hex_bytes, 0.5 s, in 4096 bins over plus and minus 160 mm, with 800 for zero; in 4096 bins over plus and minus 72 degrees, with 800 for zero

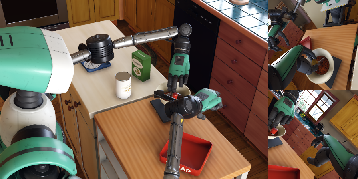R 252 751 869, 37 88 29, 60 -47 65, 44, tips 15 17 124, 24 76 125, 6 76 125, -10 40 66, -21 39 60. L 156 806 1070, 1 100 1, 24 -1 97, 19, tips 16 -28 124, 24 -62 125, 6 -62 125, -10 -40 66, -21 -39 59. Base. Camera 922, 0 61 79, 100 0 0

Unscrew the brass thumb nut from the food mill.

8008008008008008008A68008008008008008008008008008008008008008008008058048227FB809382FFF80F6FD7A47E78877CC7F38897BD8018007C380A8007D9800800800
